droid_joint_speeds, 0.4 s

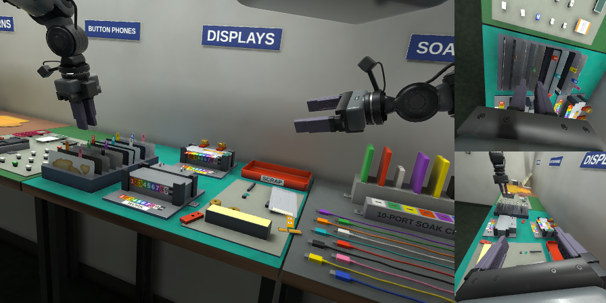R joints -66 48 -24 143 9 7 154, 173 -89 250, 69 68 -26, 72 -58 38, 94. L joints 1 72 -14 108 -69 -17 -19, 393 429 156, 20 -13 -97, 81 -53 24, 20. Torso joints 593. Base. Camera -428 224 316, 94 -22 -25, -19 -98 10

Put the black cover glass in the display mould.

[0.00, 0.00, 0.00, -0.01, 0.00, 0.01, 0.00, 0.00, 0.87, -0.35, -0.63, -0.66, -0.14, -0.09, -0.27, 0.79, 0.002, 0.000, 0.000, 0.000]
